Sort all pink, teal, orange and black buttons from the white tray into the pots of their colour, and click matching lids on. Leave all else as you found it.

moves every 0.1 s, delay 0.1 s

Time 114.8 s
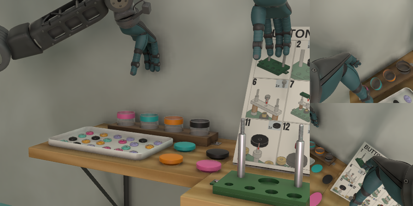C510 R557516490500600500549500587096t515488623i521606624m504606625r487607622e539400409 L494532561500600500451500413096t515512623i521394624m504394625r487393622e396518546

hold
Lm500502500
Li498500500m500519499r500511501
Li496500500m500544485r500542494
Li495500500m502555462r502563467
Lm502541456r503551448
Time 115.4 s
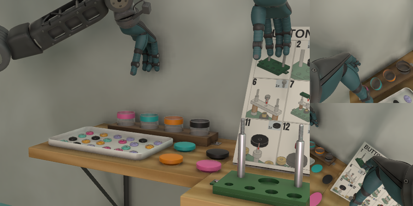C510 R557516490500600500549500587096t515488623i521606624m504606625r487607622e539400409 L494532561500600500451500413092t515512623i519394624m504416623r487410622e396518546

Li498500500m502518469r503524456
Lr501504478
Lm500501494r500501493
Lt500499500i500501500m500500495r500499496
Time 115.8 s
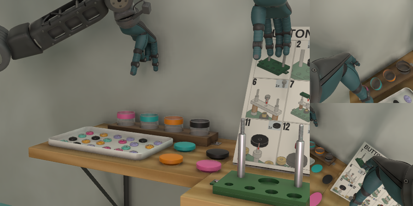C510 R557516490500600500549500587096t515488623i521606624m504606625r487607622e539400409 L494532561500600500451500413072t515512623i516395624m506457579r490461570e396518546

L496503499500501500500t500488501i500511501r500499497
L490507496500503500500t500486501i500512501
L484511494500505500500t500487499i500515495
L482513493500506500500t500489493i500514488
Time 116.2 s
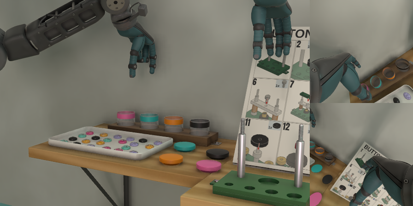C510 R557516490500600500549500587096t515488623i521606624m504606625r487607622e539400409 L491534560500600500449500414054t515500624i516406625m506456574r490460566e394518546

L482514494500507500500t500487485i500514483
L482514494500508500500t501489485i501510488
L483514494500508500500t501489489i501509494
L483514494500508500500t500495495i500503499
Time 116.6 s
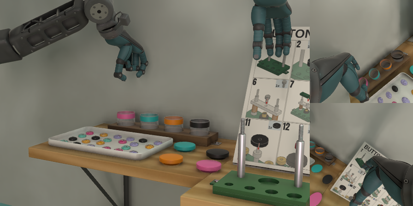C510 R557516490500600500549500587096t515488623i521606624m504606625r487607622e539400409 L484539558501600501440501420030t516485610i516424608m506456574r490460566e383520546

L484514494500508500500t500495498
L484513495500508500500t500495499i500502499m500500498r500500498
L485513495499508501500t500501500i500502500m501500500r500500499
L485513495499508500500t500499500i500504499m500500499r500500498
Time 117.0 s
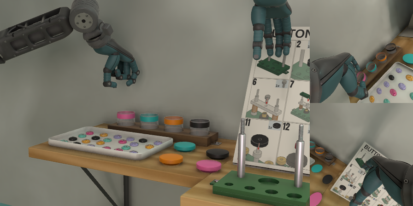C510 R557516490500600500549500587096t515488623i521606624m504606625r487607622e539400409 L477545555501600501431501428021t516478606i517428607m506456573r490460565e373520546

L486514495500508500500t500499499i500504499m500500497r500500497
L485515495500508500500t500500499i500501500m500500501r500500501
L486515495500508500500t501500500i500498501m500500502
L486515495500508500500
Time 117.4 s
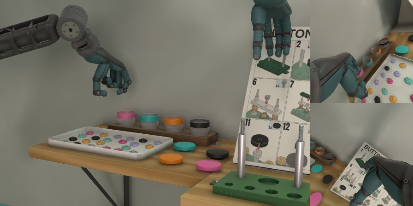C510 R557516490500600500549500587096t515488623i521606624m504606625r487607622e539400409 L471551553500600500423500436020t516478606i517431607m506457573r490460564e363519546

L486516495500508500500
L487517495500508500500e481492504
L487518495500508500500
L488518496500508500500
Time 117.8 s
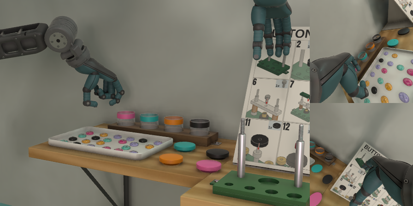C510 R557516490500600500549500587096t515488623i521606624m504606625r487607622e539400409 L466558551500600501416501445021t517478606i517428608m506456574r490460566e355516547

L489520496499508500500
L490521497500507500500
L493521498500506500500
L495520498500505500500
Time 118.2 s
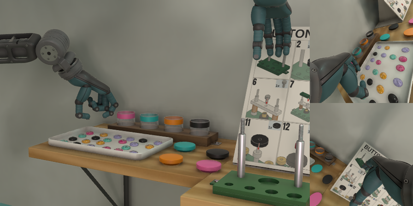C510 R557516490500600500549500587096t515488623i521606624m504606625r487607622e539400409 L461566550500600501411501455021t517478606i517428608m506456574r490460566e349514547

L498515499
L499507500500501500500
hold
hold
